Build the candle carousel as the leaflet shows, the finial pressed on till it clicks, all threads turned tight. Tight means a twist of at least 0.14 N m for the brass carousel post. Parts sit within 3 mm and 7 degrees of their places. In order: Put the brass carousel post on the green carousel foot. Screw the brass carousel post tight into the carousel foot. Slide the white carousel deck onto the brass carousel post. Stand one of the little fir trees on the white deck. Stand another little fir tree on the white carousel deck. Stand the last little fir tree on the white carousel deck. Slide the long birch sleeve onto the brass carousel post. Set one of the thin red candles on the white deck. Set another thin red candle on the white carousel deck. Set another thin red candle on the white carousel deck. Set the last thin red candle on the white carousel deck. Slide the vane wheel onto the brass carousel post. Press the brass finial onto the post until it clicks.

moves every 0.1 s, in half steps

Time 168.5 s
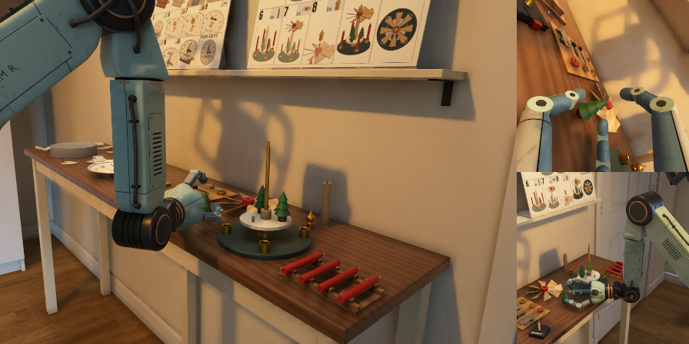C514 R469566457524507597585451483059t500463646i532518647m468519647e446476393

R492484461
R495488471
R496494486
R499498496
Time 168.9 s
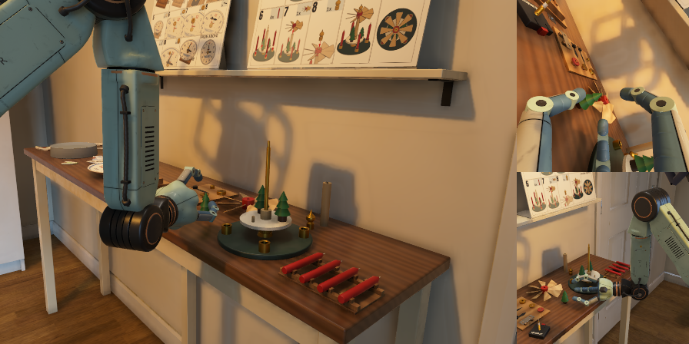C514 R467564450524507597585451483059t500463646i532518647m468519647e446473389

hold
hold
R501498503495496496500t500505501i495497500m506496500
R501494503487490494500t500511501i489494500m511493500
R504488501478484491500t500512500i489494500m511493500
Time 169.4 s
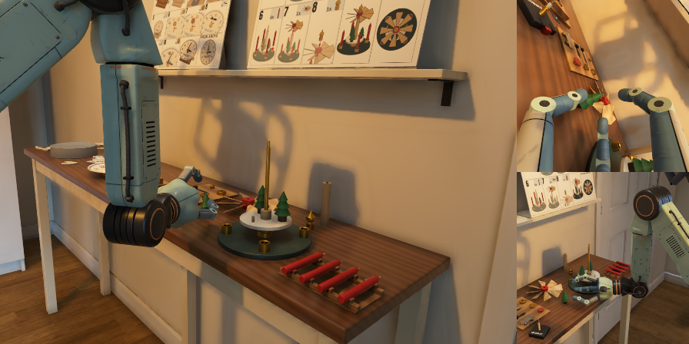C514 R467563451520511597585448488048t500468647i528516647m472516647e445471387

R506484500471480486500t500503499i496498499m504498499
R506482500466478483500t500508497i490495496m510494496
R504482501462476481500t500504499i496498499m505498498
R504480501461476479500t500509498i491494497m510494496
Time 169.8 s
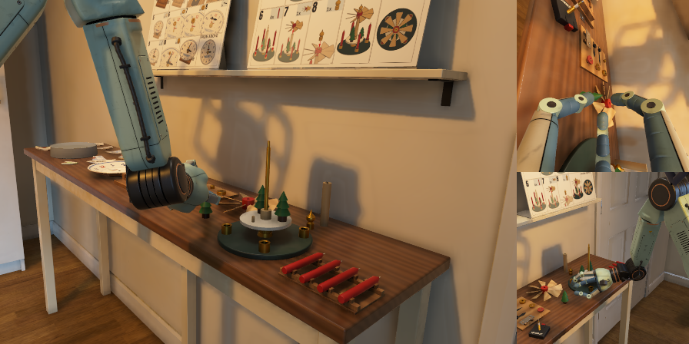C514 R468561451507533594577438516026t500478645i518511645m482510645e434460378

R504480501461478479500t500511496i487492494m513492494
R501482503461478477500t500499501i500500501m499500501
R499484502462478475500t500494503i507504504m492505504
R499484504462480475500
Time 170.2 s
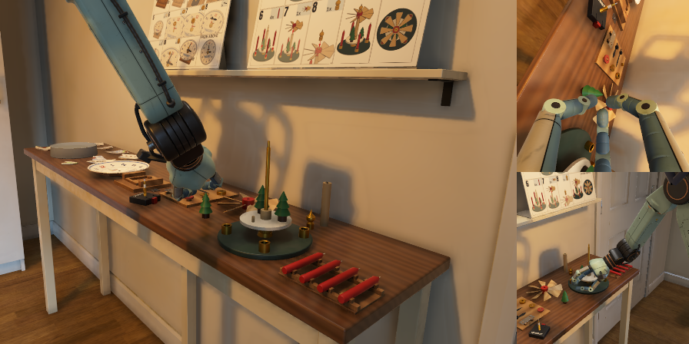C514 R468558450501559581560435547019t500480645i515508644m486508644e422453372

R499486504463482473500i505503502
R497488503464480469500
R493490502466480470500
R494494500471482472500
